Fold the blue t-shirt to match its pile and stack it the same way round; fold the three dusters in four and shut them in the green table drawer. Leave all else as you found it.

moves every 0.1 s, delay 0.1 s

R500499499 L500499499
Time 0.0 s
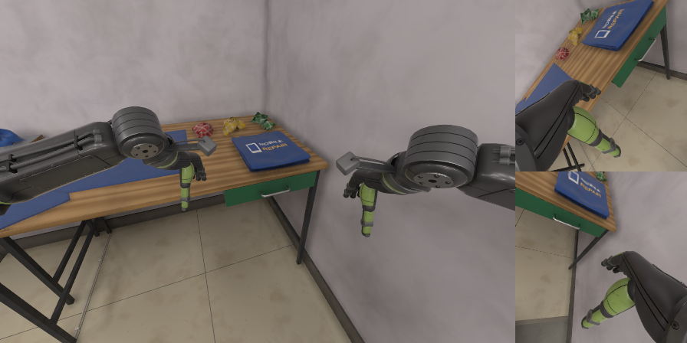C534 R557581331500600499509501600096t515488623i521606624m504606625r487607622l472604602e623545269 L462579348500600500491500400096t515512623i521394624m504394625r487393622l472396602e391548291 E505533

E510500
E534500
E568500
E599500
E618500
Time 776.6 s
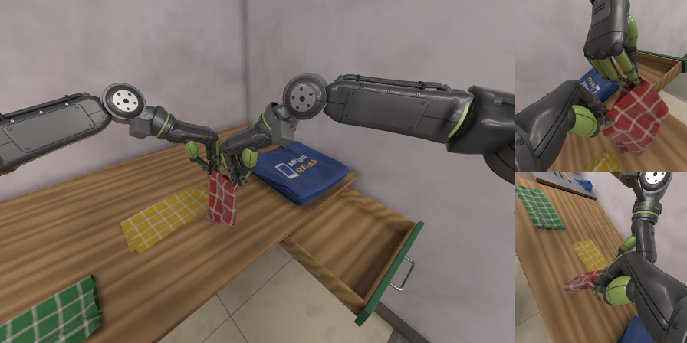C537 R490566335491600501404491525000t515541625i522551626m504548626r488547621l472549609e587526297 L475568350523597499412520457000t515463624i521448626m504451626r487453622l472451609e393539286 E500536

R501572492e510528509 L501569493e487530498
R489551491e501516508 L488549491e481524490
R477451483e480474494 L477451484e489485483
R503454499e496484494 L502452500e510480503
R542532527e525530504 L541530528e533507534
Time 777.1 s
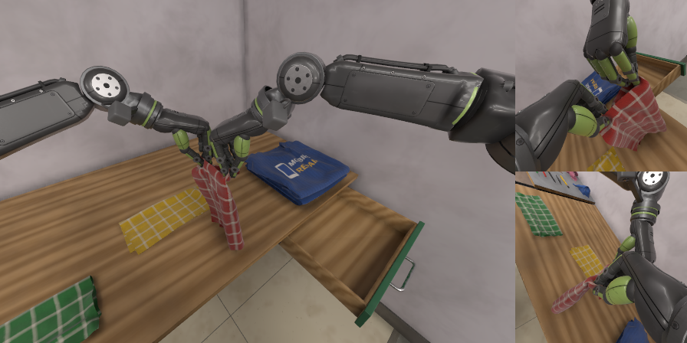C537 R485557331490599502404490525000t515541625i522551626m504548626r488547621l472549609e583520295 L471559346523597500412521457000t515463624i521448626m504451626r487453622l472451609e390536281 E500536

R524525518e513519505 L523523517e515507517
R473457478e474471495 L473455477e479487474
R474477477e485482498 L474476478e481495480
R519560511e523535507 L518560513e514523521
R532554525e523534507 L530554525e520518526
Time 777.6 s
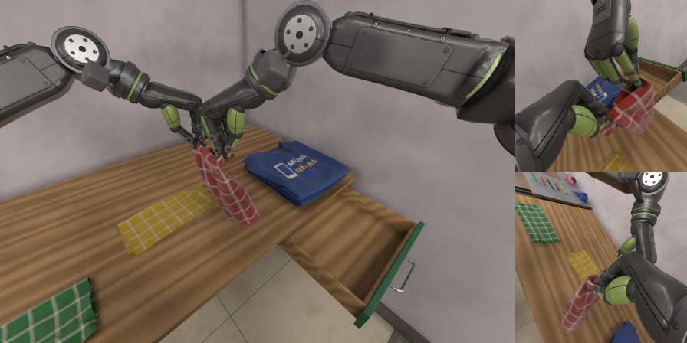C537 R486552332490599503403490524000t515541625i522551626m504548626r488547621l472549609e583519296 L472554347523597501412521457000t515463624i521448626m504451626r487453622l472451609e392534283 E500536

R507480506e496492498 L506478505e503491500
R488449487e485474495 L487445486e493480487
R488472483 L486470484
hold
R501502502
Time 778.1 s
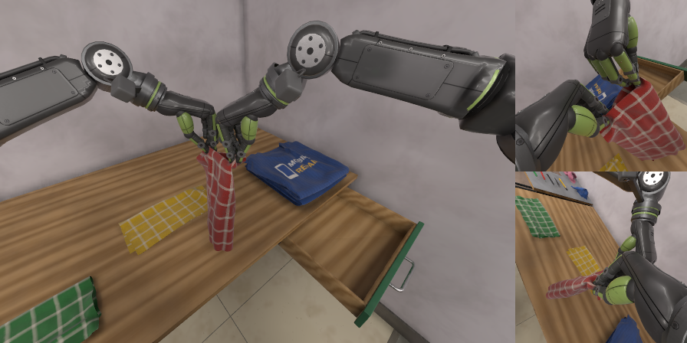C537 R490554335490599503404490524000t515541625i522551626m504548626r488547621l472549609e586521296 L475556350523597500412521457000t515463624i521448626m504451626r487453622l472451609e395534286 E500536

hold
hold
hold
hold
hold
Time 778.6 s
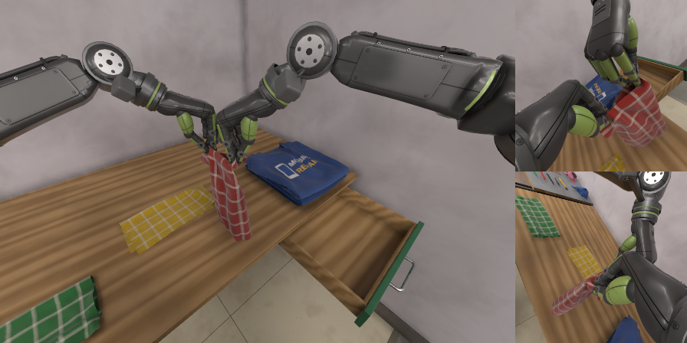C537 R490555335490600502404490525000t515541625i522551626m504548626r488547621l472549609e586522296 L475556350523597500412521457000t515463624i521448626m504451626r487453622l472451609e395534286 E500536

hold
hold
hold
hold
hold
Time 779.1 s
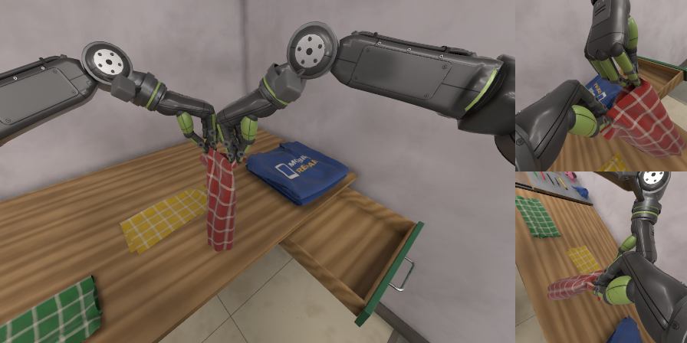C537 R490555335490600502404490525000t515541625i522551626m504548626r488547621l472549609e586522296 L475556350523597500412521457000t515463624i521448626m504451626r487453622l472451609e395535286 E500536

hold
hold
hold
hold
hold
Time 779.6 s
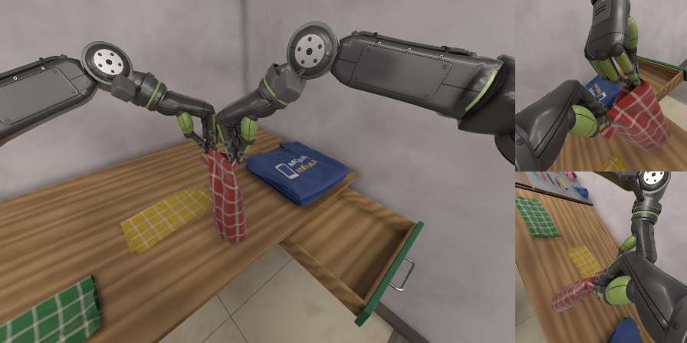C537 R490555335490600502404490525000t515541625i522551626m504548626r488547621l472549609e586522297 L475556350523597500412521457000t515463624i521448626m504451626r487453622l472451609e395535286 E500536

hold
hold
hold
hold
hold
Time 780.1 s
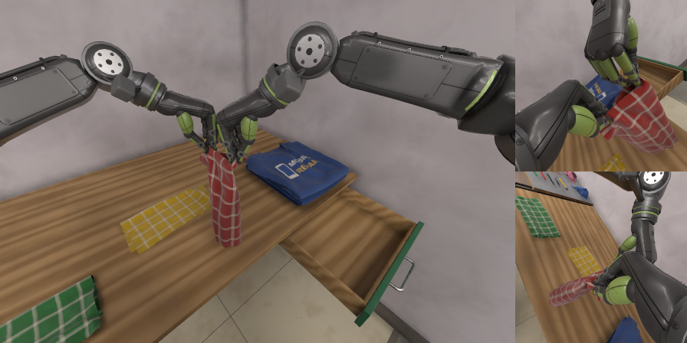C537 R490555335490600502404490525000t515541625i522551626m504548626r488547621l472549609e586522297 L475556350523597500412521457000t515463624i521448626m504451626r487453622l472451609e395535286 E500536

hold
hold
hold
hold
hold
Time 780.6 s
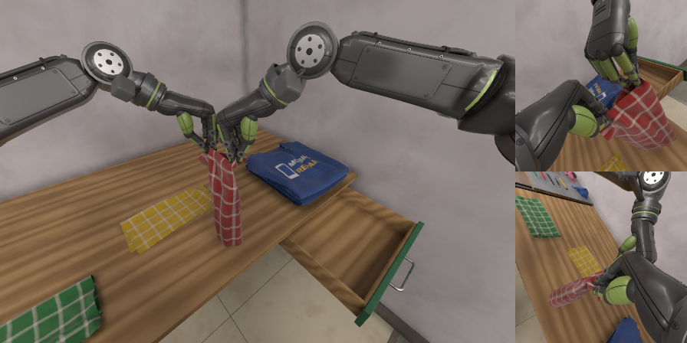C537 R490555335490600502404490525000t515541625i522551626m504548626r488547621l472549609e586522297 L475556350523597500412521457000t515463624i521448626m504451626r487453622l472451609e395535286 E500536

hold
hold
hold
hold
hold
